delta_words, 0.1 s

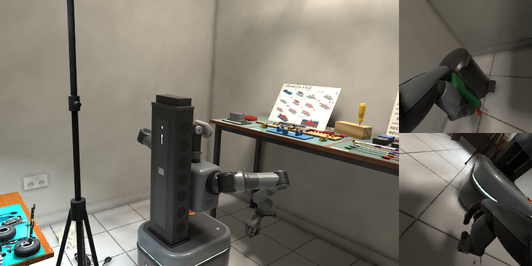R 379 999 1663, -1 100 0, -85 -1 -53, 8, tips 18 27 107, 25 59 107, 6 44 74, -13 40 66. L -22 735 2170, 0 100 0, -8 0 -100, 36, tips 17 -18 123, 26 -70 124, 6 -70 125, -16 -87 121. Base. Camera 1135, 1 21 98, 100 -5 0

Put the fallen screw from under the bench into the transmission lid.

R left 21 down 16 away 33 ccw 9 open 1t499499501i500502501m500500502r500500502 L up 1 close 15t505463488i498524492m500515494r500500500 B500500500
